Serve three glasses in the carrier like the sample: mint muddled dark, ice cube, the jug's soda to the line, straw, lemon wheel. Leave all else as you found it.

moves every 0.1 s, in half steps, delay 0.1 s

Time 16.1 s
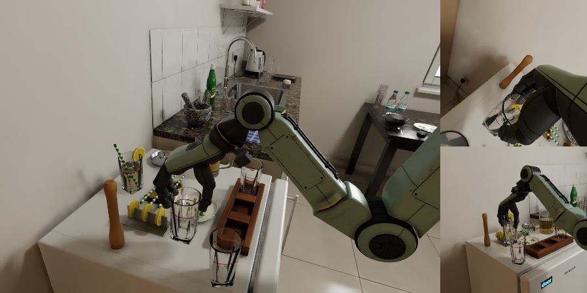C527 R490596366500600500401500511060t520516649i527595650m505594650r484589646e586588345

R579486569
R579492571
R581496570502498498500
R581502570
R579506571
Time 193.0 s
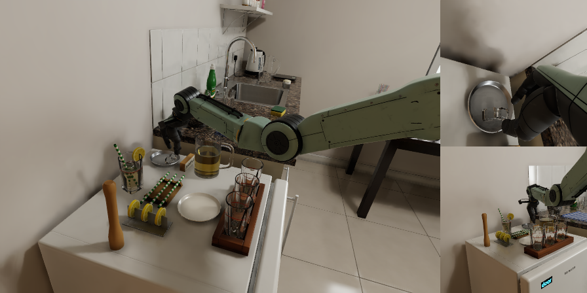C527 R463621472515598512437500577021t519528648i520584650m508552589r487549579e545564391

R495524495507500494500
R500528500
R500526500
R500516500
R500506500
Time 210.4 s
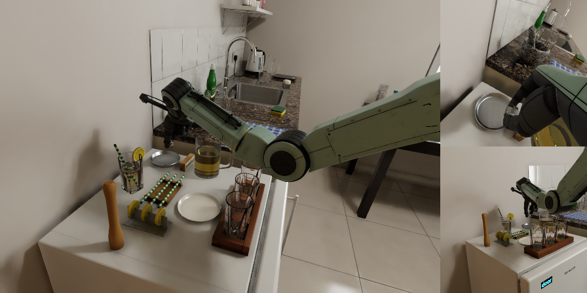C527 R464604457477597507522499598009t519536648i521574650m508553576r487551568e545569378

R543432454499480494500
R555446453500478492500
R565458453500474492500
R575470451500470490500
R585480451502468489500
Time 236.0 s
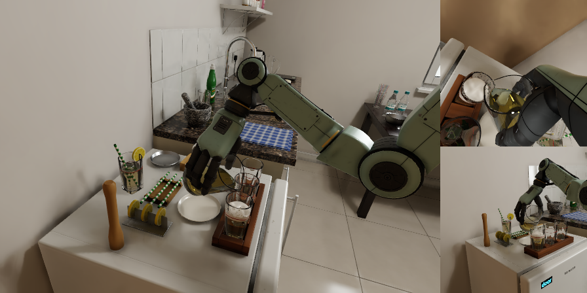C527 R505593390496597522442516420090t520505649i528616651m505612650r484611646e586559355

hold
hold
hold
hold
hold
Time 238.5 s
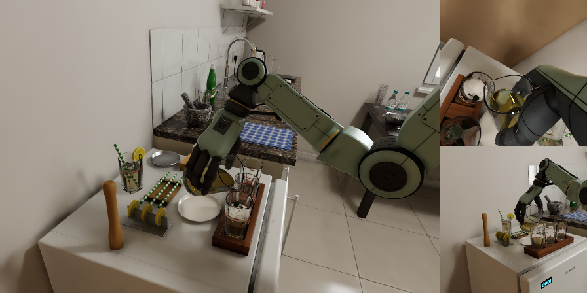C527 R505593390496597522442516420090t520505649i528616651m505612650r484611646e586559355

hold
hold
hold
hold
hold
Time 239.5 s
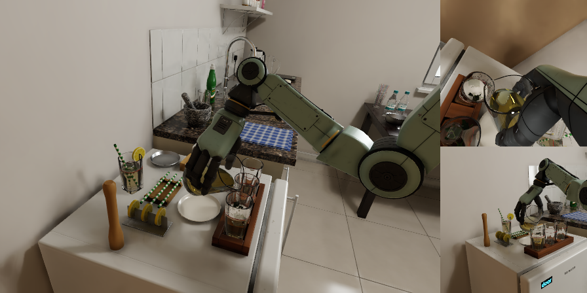C527 R505593390496597522442516420090t520505649i528616651m505612650r484611646e586559355

hold
hold
hold
hold
hold
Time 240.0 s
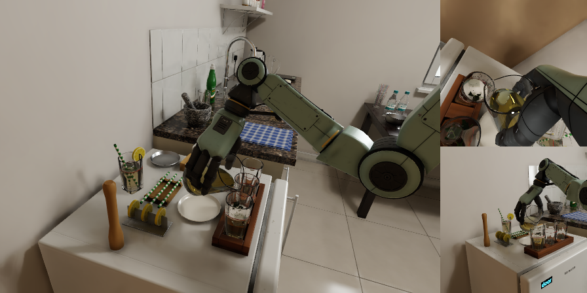C527 R505593390496597522442516420090t520505649i528616651m505612650r484611646e586559355

hold
hold
hold
hold
hold
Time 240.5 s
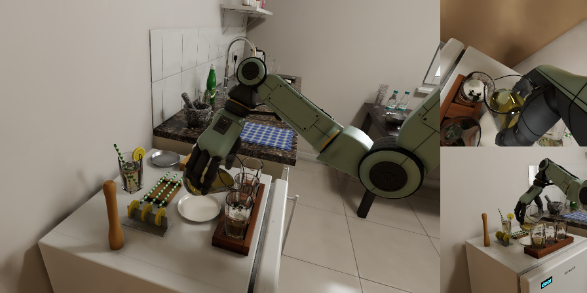C527 R505593390496597522442516420090t520505649i528616651m505612650r484611646e586559355

hold
hold
hold
hold
hold
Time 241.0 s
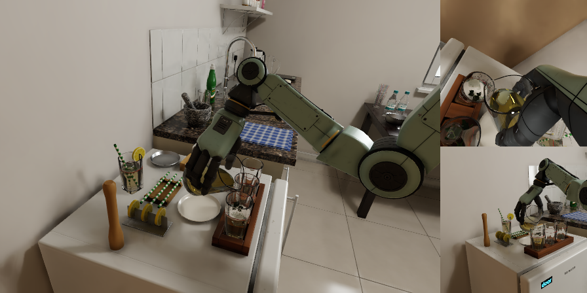C527 R505593390496597522442516420090t520505649i528616651m505612650r484611646e586559355

hold
hold
Rt500537496i500490502m499486500
hold
hold
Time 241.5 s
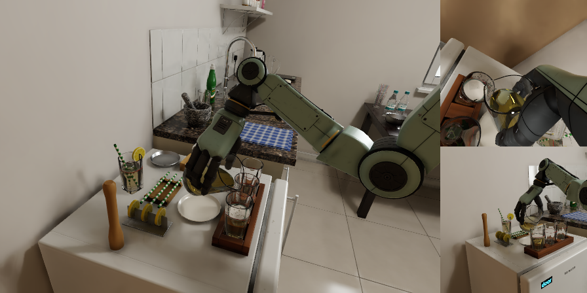C527 R505593390496597522442516420090t520505649i528617651m505612650r484611646e586559355

hold
hold
hold
hold
hold
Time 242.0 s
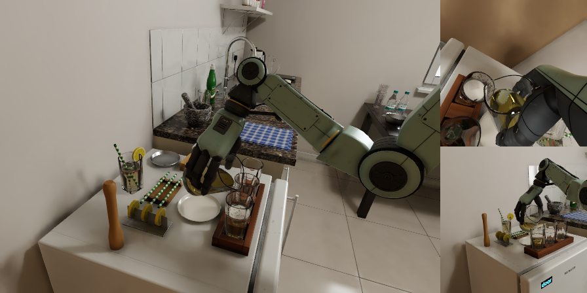C527 R505593390496597522442516420090t520505649i528617651m505612650r484611646e586559355

hold
hold
hold
hold
hold
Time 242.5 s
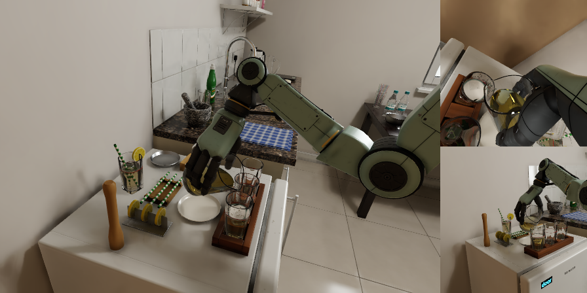C527 R505593390496597522442516420090t520505649i528617651m505612650r484611646e586559355

hold
hold
hold
hold
hold
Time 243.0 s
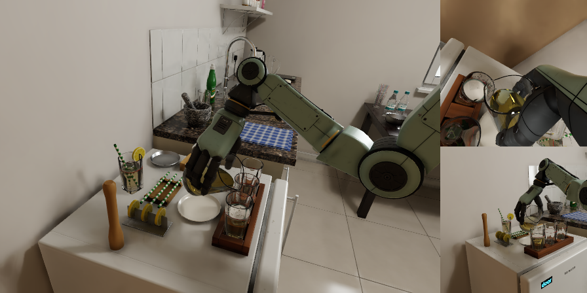C527 R505593390496597522442516420090t520505649i528617651m505612650r484611646e586559355

hold
hold
hold
hold
hold
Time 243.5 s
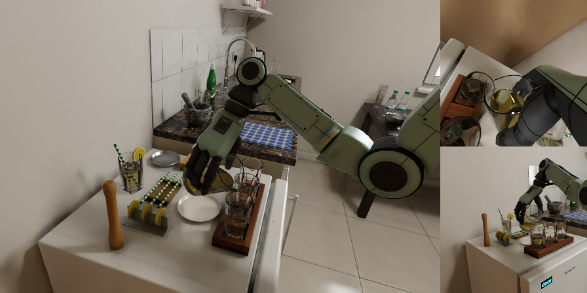C527 R505593390496597522442516420090t520505649i528617651m505612650r484611646e586559355

hold
hold
hold
hold
hold
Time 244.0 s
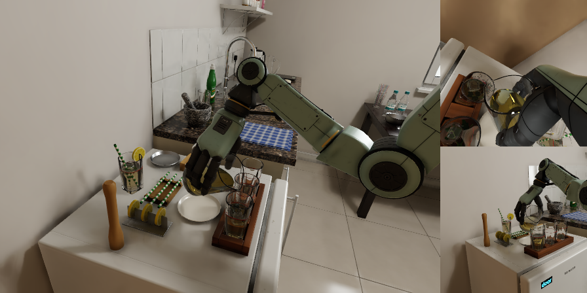C527 R505593390496597522442516420090t520505649i528617651m505612650r484611646e586559355

hold
R491494524500502502500
R482494549500504502500
R488492568500506502500
R504492575501508504500
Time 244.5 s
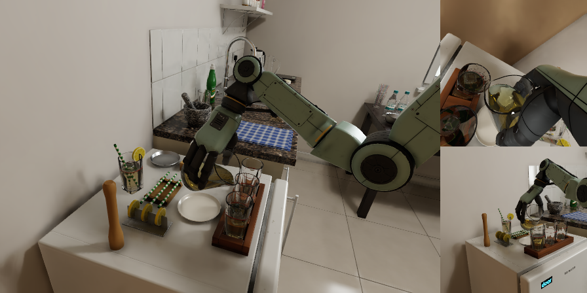C527 R503593397496597522440515421090t519505649i528617651m505612650r484611646e583557359

R527490568503508503500
R547490555503506503500
R551490538503504503500
R542492522504504501500
R523494509
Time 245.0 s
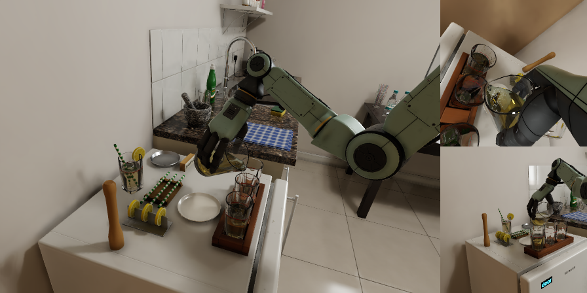C527 R512592413496597522435514425090t519505649i528617651m505612650r484611646e584556365

hold
hold
R502494498t502537496m499486499
hold
hold
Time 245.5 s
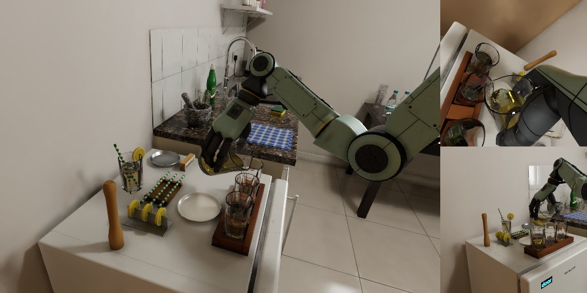C527 R514592414497597523435516426090t519505649i528617651m505612650r484611646e586556365

hold
R502496498
hold
hold
hold
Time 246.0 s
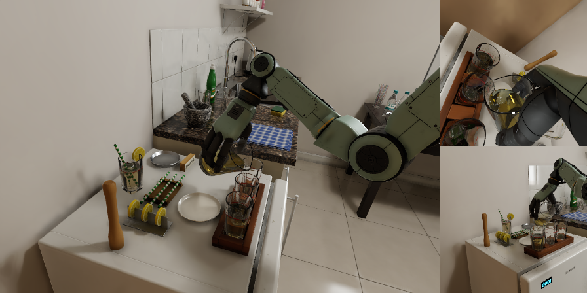C527 R514593414497597523435516426090t520505649i528617651m506612650r484611646e586557365

hold
hold
hold
hold
hold
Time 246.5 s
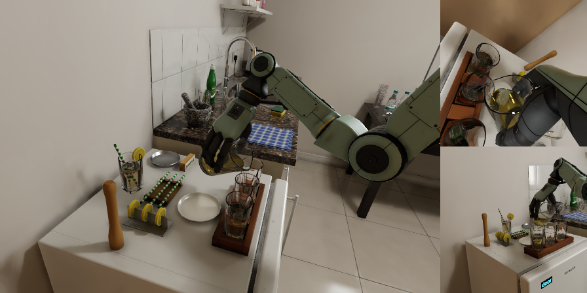C527 R514593414497597523435516426090t520505649i528617651m506612650r484611646e586557365

hold
hold
hold
hold
hold
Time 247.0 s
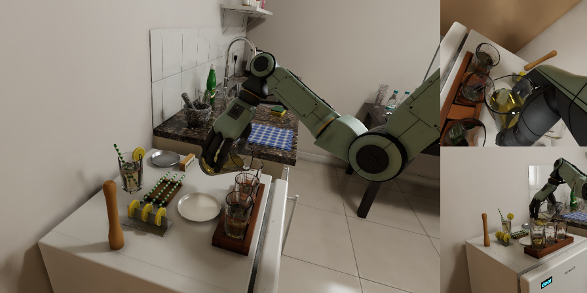C527 R514593414497597523435516426090t520505649i528617651m506612650r484611646e586557365

hold
hold
hold
R502494500510500508500
R503496497518500517500
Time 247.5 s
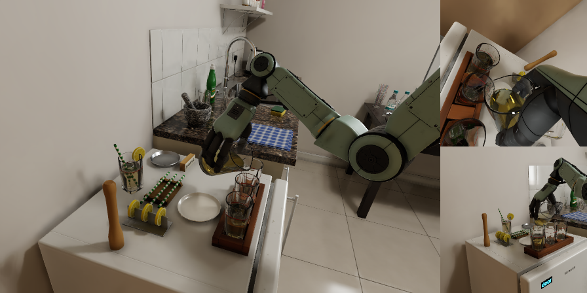C527 R514593414496597524435516426090t520505649i528617651m506612650r484611646e586557365

R507492494521500520500
R508488492521500520500
R505488495515500513500
R503492497
R500494498503500503500
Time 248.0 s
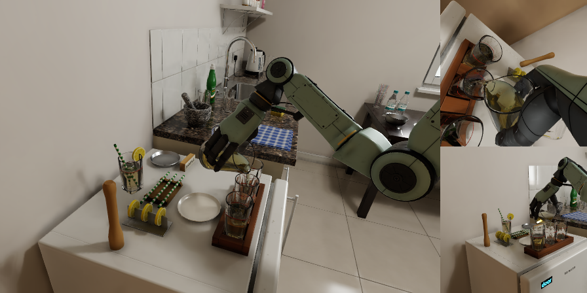C527 R515591414483591539432518429090t520505649i528617651m506612650r484611646e594560356

R500496498503500503500
R502494498503500503500
R503492497503500503500
R503492497505500503500
hold
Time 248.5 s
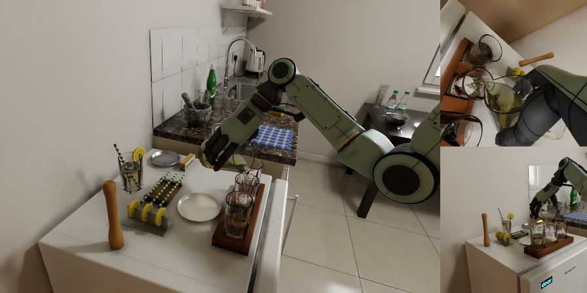C527 R515591414481590540432517429090t521505649i528617651m506612650r484611646e595561354

R502496498503500503500
hold
R502494498503500503500
R502492498
R503494497503500503500
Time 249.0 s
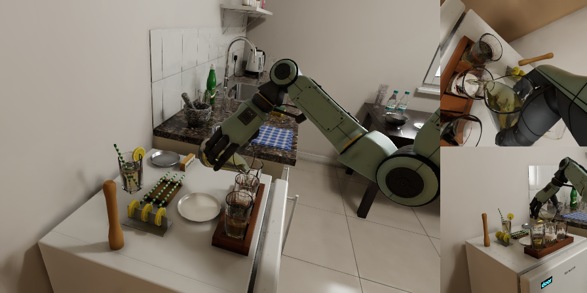C527 R515591414480589542432518429090t521505649i528617651m506612650r484611646e596561353

R502494498505500503500
R502494498505500503500
hold
R503494497503500503500
hold
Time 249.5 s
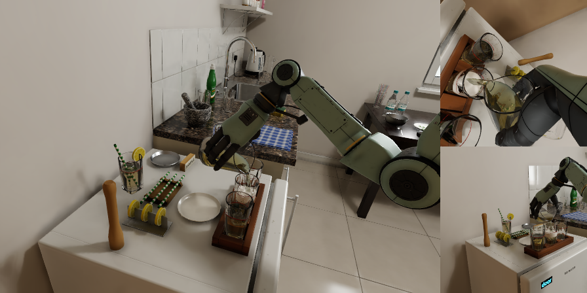C527 R515590413478587544431518430090t521505649i528617651m506612650r484611646e597562352

R502494498503500503500
R502494498503500503500
R503496497503500503500
R502494498505500503500
R502494498
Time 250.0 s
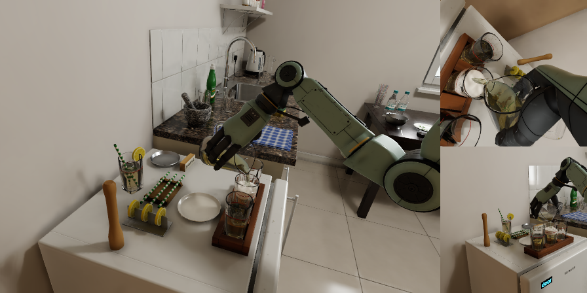C527 R515590413477586545431518430090t521505649i528617651m506612650r484611646e599562350

hold
R497500503490500492500
R493506508480500482500
R492506510480500484500
R495502505487500488500
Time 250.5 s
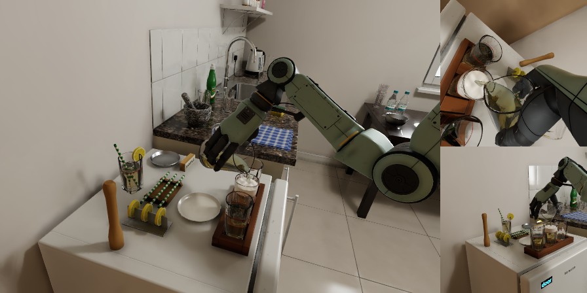C527 R514591414484591537432518428090t521505649i528617651m506612650r484611646e595561355

R500496500494500493500
hold
R502496498500500502500
hold
R500496500
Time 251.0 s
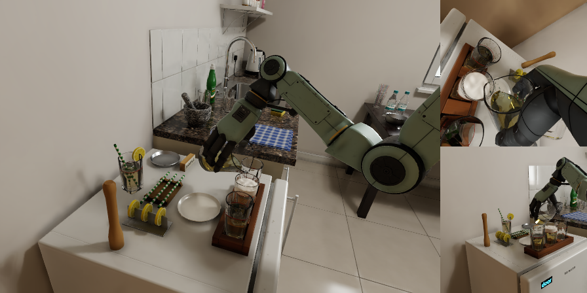C527 R514592414488594533433517427090t521505649i528617651m506612650r484611646e591559359

hold
Rt499537496
hold
hold
hold
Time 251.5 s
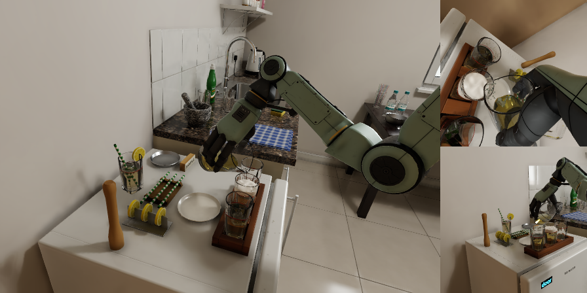C527 R514592414488594533433517427090t520505649i528617651m506612650r484611646e591559359

hold
hold
hold
hold
hold
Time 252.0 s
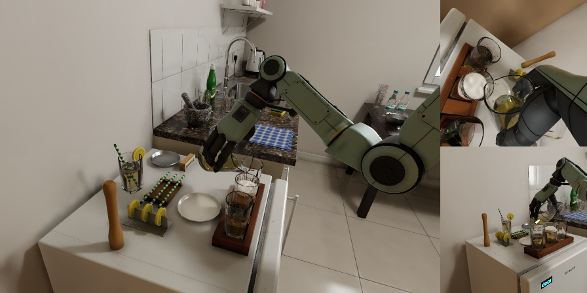C527 R514592414488594533433517427090t519505649i528617651m506612650r484611646e591559359

hold
hold
hold
hold
Rt501537496i501490502
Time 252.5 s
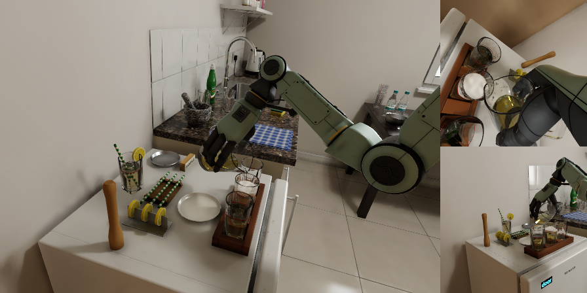C527 R514592414488594533433517427090t519505649i528617651m506612650r484611646e591559359

hold
hold
hold
hold
hold
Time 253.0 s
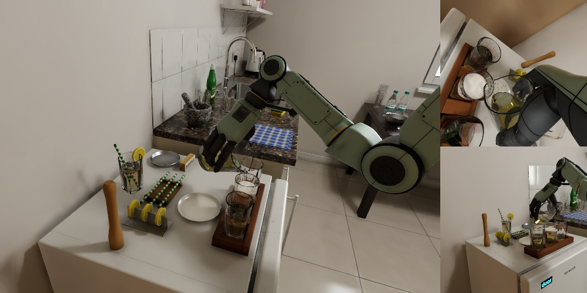C527 R514592414488594533433517427090t520505649i528617651m506612650r484611646e591559359

hold
hold
hold
hold
hold
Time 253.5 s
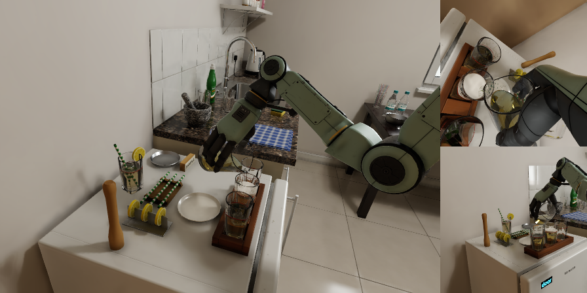C527 R514592414488594533433517427090t520505649i528617651m506612650r484611646e591559359

Rt502537496i500490502
hold
hold
hold
hold
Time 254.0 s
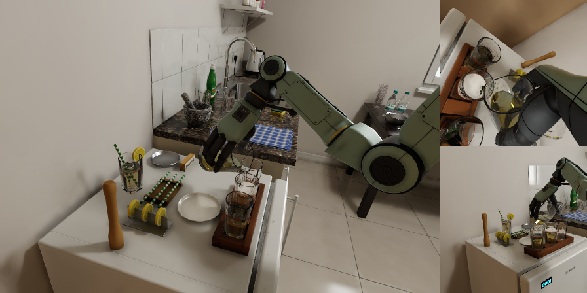C527 R514592414488594533433517427090t520505649i528617651m506612650r484611646e591559359

hold
hold
hold
hold
hold
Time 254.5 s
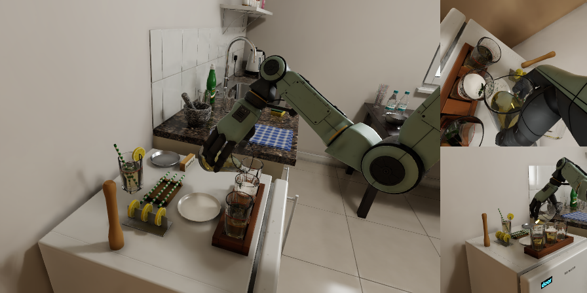C527 R514592414488594533433517427090t520505649i528617651m506612650r484611646e591559359

hold
hold
hold
hold
hold
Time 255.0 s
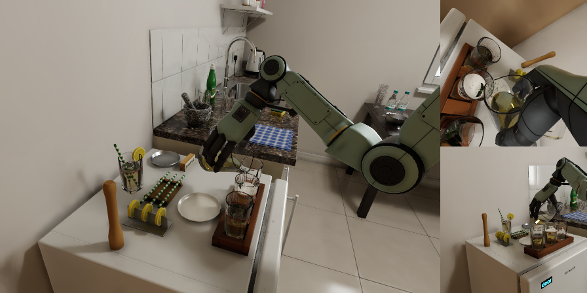C527 R514592414488594533433517427090t520505649i528617651m506612650r484611646e591559359

hold
hold
hold
hold
hold
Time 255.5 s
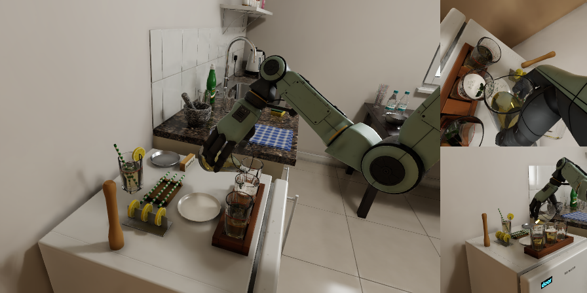C527 R514592414488594533433517427090t520505649i528617651m506612650r484611646e591559359

hold
hold
hold
hold
hold
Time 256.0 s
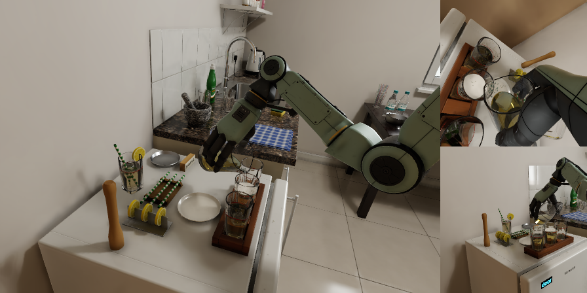C527 R514592414488594533433517427090t520505649i528617651m506612650r484611646e591559359

hold
hold
hold
hold
hold
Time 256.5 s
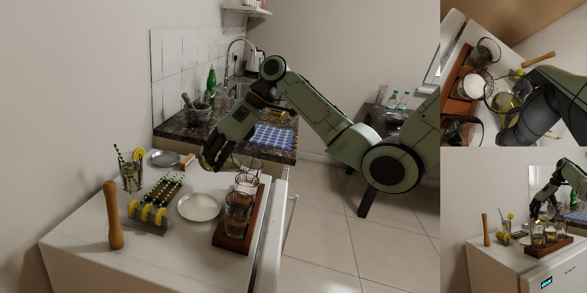C527 R514592414488594533433517427090t520505649i528617651m506612650r484611646e591559359

hold
hold
hold
hold
R512482528500504502500
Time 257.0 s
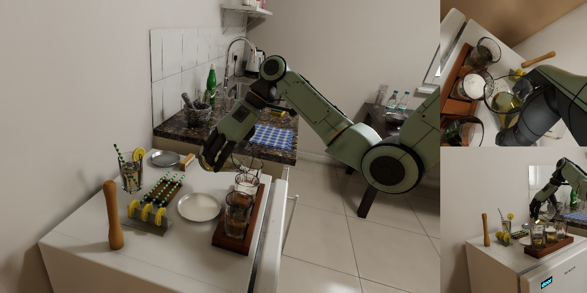C527 R514592414488594533433517427090t520505649i528617651m506612650r484611646e591559359

R523470558502506502500
R530476579503508503500
R531492583503510503500
R526504574502510502500
R520512555502506502500
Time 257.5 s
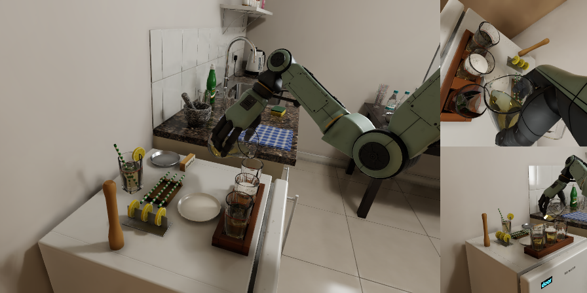C527 R520589432489593534428516432090t520505649i528617651m506612650r484611646e590557367

R512508526
R503498505
hold
hold
R502496498502502500500
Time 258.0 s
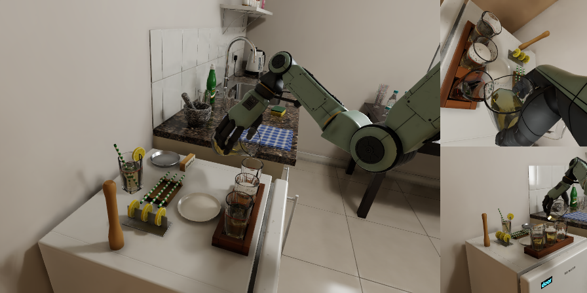C527 R522591438489593535427516434090t520505649i528617651m506612650r484611646e590555371

hold
hold
hold
hold
hold
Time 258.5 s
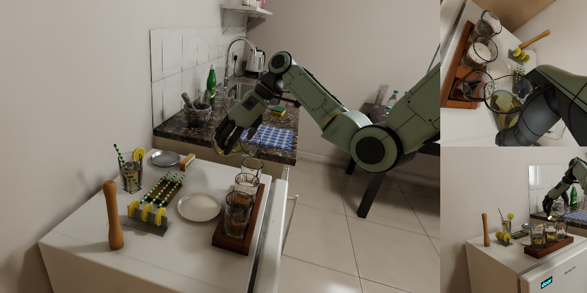C527 R522591438490593535426517434090t520505649i528617651m506612650r484611646e590556371

hold
hold
hold
hold
hold
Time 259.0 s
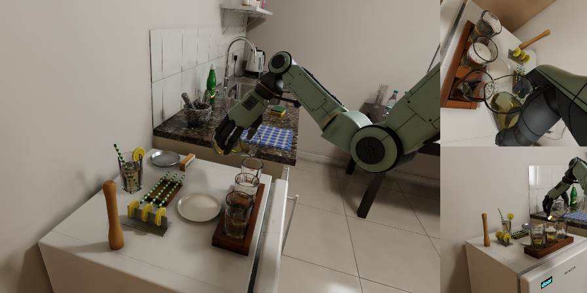C527 R522591438490593535426517434090t520505649i528617651m506612650r484611646e590556371

hold
hold
hold
hold
hold
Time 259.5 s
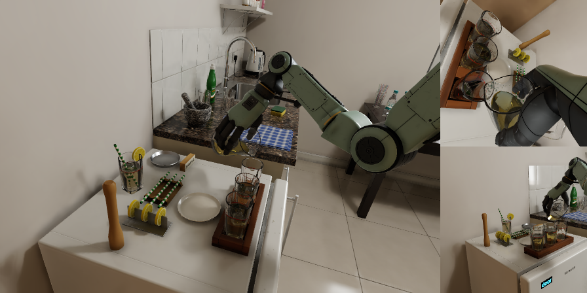C527 R522591438490593535426517434090t520505649i528617651m506612650r484611646e590556371

hold
hold
hold
hold
hold
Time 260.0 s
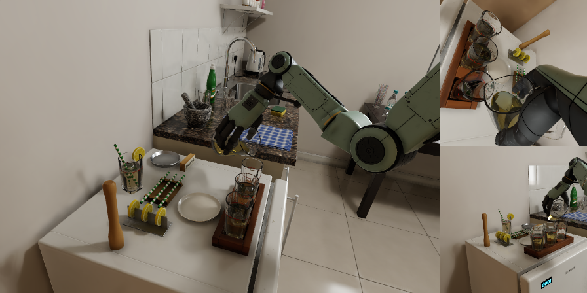C527 R522591438490593535426517434090t520505649i528617651m506612650r484611646e590556371

hold
R503496497510498508500
R505496495518498515500
R507492492520500518500
R508488490520500516500
